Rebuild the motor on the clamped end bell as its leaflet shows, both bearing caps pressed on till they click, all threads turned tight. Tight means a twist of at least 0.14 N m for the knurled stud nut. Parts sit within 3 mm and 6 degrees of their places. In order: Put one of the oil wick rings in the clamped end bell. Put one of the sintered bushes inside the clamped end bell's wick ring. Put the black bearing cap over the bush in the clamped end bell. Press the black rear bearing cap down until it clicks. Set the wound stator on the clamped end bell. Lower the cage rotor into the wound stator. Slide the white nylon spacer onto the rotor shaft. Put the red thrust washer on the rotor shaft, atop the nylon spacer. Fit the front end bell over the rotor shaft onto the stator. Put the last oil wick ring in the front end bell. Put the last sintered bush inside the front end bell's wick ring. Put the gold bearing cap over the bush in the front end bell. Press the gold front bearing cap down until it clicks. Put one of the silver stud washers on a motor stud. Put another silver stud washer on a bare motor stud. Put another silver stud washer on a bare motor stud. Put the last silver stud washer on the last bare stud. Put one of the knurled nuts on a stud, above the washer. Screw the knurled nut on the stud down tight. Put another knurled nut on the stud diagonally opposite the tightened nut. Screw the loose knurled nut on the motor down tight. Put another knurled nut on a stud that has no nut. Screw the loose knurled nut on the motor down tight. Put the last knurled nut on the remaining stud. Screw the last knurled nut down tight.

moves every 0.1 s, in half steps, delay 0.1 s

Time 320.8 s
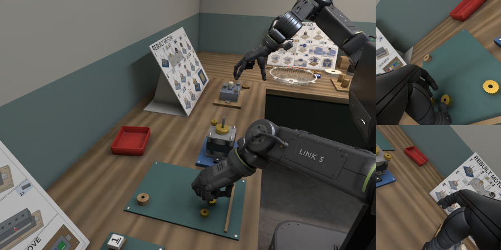C530 R555578465500600500400500510080t513489603i520588605m506590605r492534556l482533550e624523523 L514614356500600500600500499016t515480591i514441592m506463562r492466555l482468550e583554296

L502526500
L502522500
L502518500
L502510500
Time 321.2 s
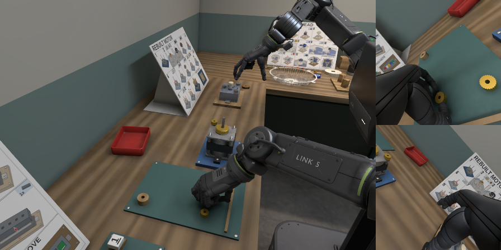C530 R555578465500600500400500510080t513489603i520588605m506590605r492534556l482533550e624523523 L514618356500600500600500499016t515480591i514441592m506463562r492466555l482468550e582555296

hold
hold
Lt500497500i500503500
Lt500495500i500505500
hold
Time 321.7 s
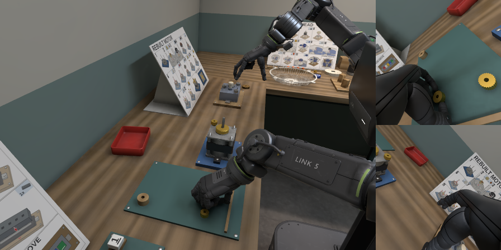C530 R555578465500600500400500510080t513489603i520588605m506590605r492534556l482533550e624523523 L514619356500600500600500499015t515480591i514441592m506463562r492466555l482468550e582555296

Li501505500
Li501505500
Lt500498500i501505500
Lt500501499i500501499
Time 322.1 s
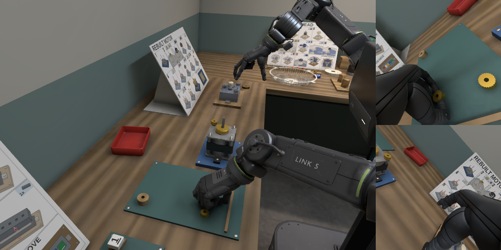C530 R555578465500600500400500510080t513489603i520588605m506590605r492534556l482533550e624523523 L514619356500600500600500499008t515476591i515447592m506463562r492466555l482468550e582555296

Lt500497498i500503498m500500499r500500498l500499499
Lt501494496i501506496m500500497l501500498
Lr500500497
Lt501493497i502508497m500500497l501500498
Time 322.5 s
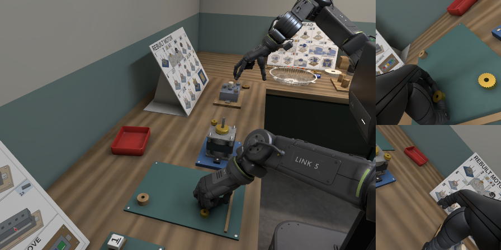C530 R555578465500600500400500510080t513489603i520588605m506590605r492534556l482533550e624523523 L514619356500600500600500499007t515475590i515448591m506463561r492466554l482467549e582555296

Li501508497m500500497r500500498l501500498
Lt500493498r500500498
Lm500500497r500500498l500500498
Lr500500498l500500498
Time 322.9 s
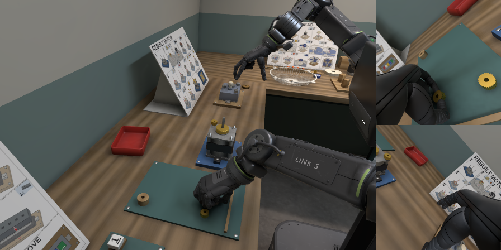C530 R555578465500600500400500510080t513489603i520588605m506590605r492534556l482533550e624523523 L514619356500600500600500499007t515475590i515448592m506463557r492467552l483467546e582555296

hold
Lm500500498r500500498l500499499
L502492502
L504482502
